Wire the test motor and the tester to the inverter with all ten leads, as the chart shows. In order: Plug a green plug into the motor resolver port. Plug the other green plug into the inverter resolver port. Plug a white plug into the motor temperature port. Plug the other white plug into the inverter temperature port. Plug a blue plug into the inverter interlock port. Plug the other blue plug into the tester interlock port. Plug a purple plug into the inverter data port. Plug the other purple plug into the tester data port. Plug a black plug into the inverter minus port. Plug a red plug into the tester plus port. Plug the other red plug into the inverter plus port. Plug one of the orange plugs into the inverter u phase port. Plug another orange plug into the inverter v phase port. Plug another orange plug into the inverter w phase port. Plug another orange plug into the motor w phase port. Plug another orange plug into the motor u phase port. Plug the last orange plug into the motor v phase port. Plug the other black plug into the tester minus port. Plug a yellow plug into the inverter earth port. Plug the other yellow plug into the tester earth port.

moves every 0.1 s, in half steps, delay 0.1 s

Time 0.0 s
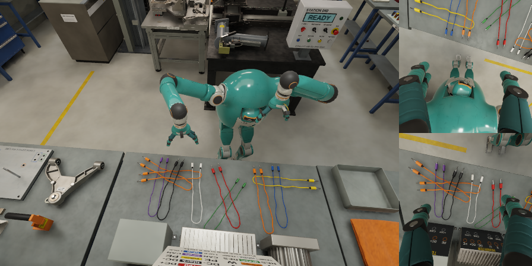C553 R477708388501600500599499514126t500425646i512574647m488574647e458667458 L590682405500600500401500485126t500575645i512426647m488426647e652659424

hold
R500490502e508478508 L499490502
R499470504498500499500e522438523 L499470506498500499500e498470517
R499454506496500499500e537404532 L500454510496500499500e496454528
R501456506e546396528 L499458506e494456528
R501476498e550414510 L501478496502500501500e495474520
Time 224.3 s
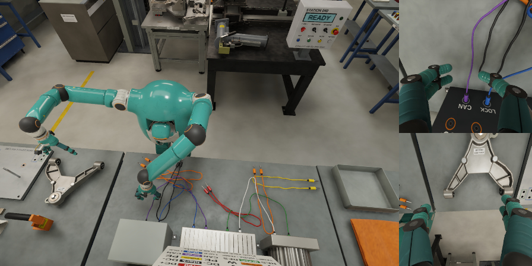C553 R313722383500600500400500510126t500425646i512574647m488574647e306682455 L430761334487599492599513490062t500539645i512460646m488461646e494665368

Lt500519497i500483497m500482497
Lm500492498
hold
R502500500 L500500502t500497500i500503500m500503500
R516492499 L509500513500506500500t500488500i500512500m500512500
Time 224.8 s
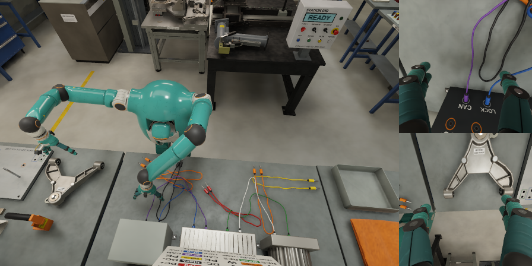C553 R313722383500600500400500510126t500425646i512574647m488574647e306682455 L430761334487599492599512490126t500575646i512427646m488426646e494665368

R534482497 L519500526500516500500t500488500i500512500m500512500
R564466492 L530498539500540500500t500490499i500511499m500511499
R589454490 L534498547500566498500t500493500i500511500m500511500
R601446489 L539498551498586498500t500494500i500512500m500512500
R599450489500500500500 L539498553498598498500t500495500i500513500m500512500
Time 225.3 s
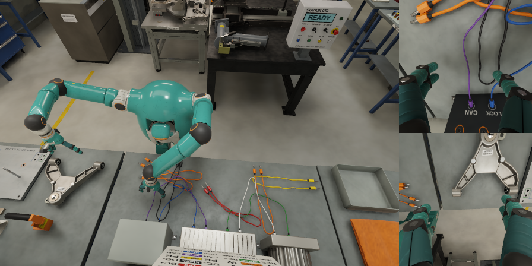C553 R326715382500600500400500510126t500425646i512574647m488574647e311667454 L435761342486599496591512461099t500560646i512444646m488443647e501663368

R577462491 L539498555498602496500t500494500i500512500m500512500
R550476495 L537498555498602498500t500493500i500512500m500512500
R522488498 L537500555498602498500t500491500i500512500m500512500
L537498555496602500500t500491500i500512500m500512500
L539498557496602500500t500490500i500512500m500512500e535502505
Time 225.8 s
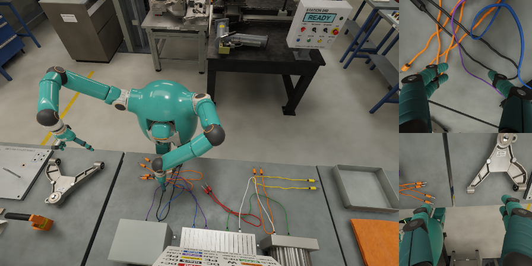C553 R343706380500600500400500509126t500425646i512574647m488574647e322650451 L446761357489599505523508403071t500550646i512462647m488461647e515665368

R500500500 L539500557496602500500t500491500i500512500m500512500e531500505
R500500500 L537502555498602502500t500489500i500510500m500511500e529504505
L537502555498602502500t500488500i500505500m500505500e527506506
L537508555498602502500t500488500i500503500m500504500e522508504
L535514557498602504500t500487500i500502500e520510502
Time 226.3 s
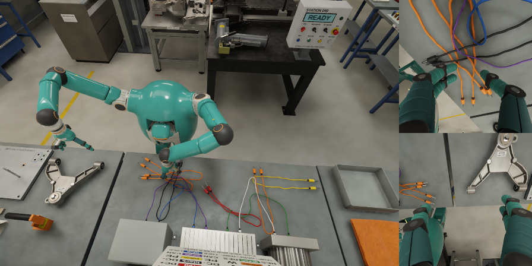C553 R343706380500600500400500509126t500425646i512574647m488574647e321651451 L456761372495599509433504426040t500534646i512478647m488477647e524666369

L533518555500602504500t500493498i500507498m500508498e516514499
L533524555500600504500t500497499i500501500m500501500e510516497
L533534555500584504500t500498500e504520496
L531542555500564502500e497524492
L524540546502536502500e495528490
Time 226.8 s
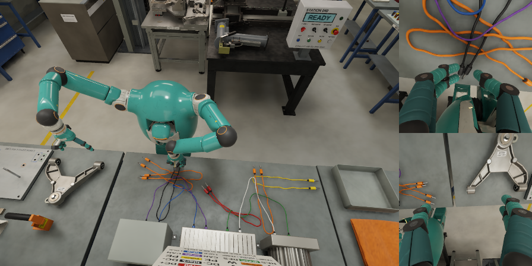C553 R343706380500600500400500509126t500425646i512574647m488574647e321651451 L466767387501600510400501507025t500523645i512481646m488481646e528670369

L515530531
L507518515500500500500
hold
hold
hold
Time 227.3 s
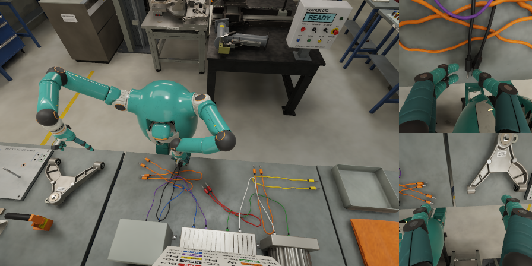C553 R343706380500600500400500510126t500425646i512574647m488574647e321651451 L470774395502599510403500523025t500522646i512480647m488480647e527675367

hold
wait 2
L502512496500498500500
L503522494
L504524496500498500500
L502520498
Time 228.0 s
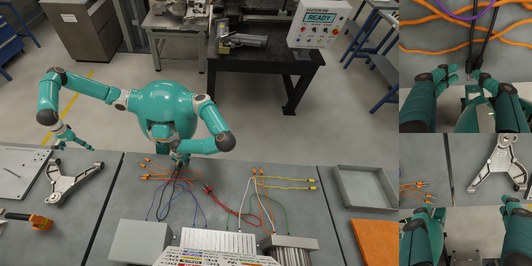C553 R343706380500600500400500509126t500425646i512574647m488574647e321651451 L470776394502599510402500522025t500522646i512480647m488480647e527677367

L502518500
L506516499
L510514497
L510512497
L508514497
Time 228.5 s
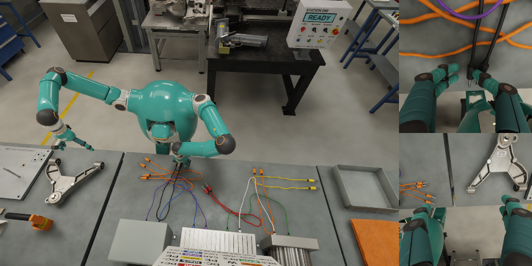C553 R343706380500600500400500509126t500425646i512574647m488574647e321651451 L471781393502599510402500522025t500522646i512480647m488480647e528681366

L506514499
L502510500
hold
L500502500
Li500499501
